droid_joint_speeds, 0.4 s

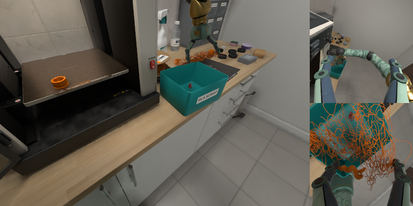R joints 29 70 -36 93 60 -96 143, 319 -425 187, -15 -25 -96, -60 -75 28, 81, tips 0 -40 97, 0 52 95. L joints 120 35 -89 111 -19 26 -111, 295 -107 596, -11 -97 -20, -92 2 39, 83, tips 0 50 96, 0 -49 97. Torso joints 507. Camera 97 -55 345, 59 -48 -65, -63 -78 0

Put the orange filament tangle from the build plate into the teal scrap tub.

[-0.02, -0.06, -0.02, -0.06, -0.06, 0.05, 0.00, 0.20, 0.000, 0.000, 0.000, 0.000, 0.000, 0.000, 0.00, 0.00, 0.00, 0.00, 0.00, 0.00, 0.00, 0.00, 0.000, 0.000, 0.000, 0.000, 0.000, 0.000, 0.000]
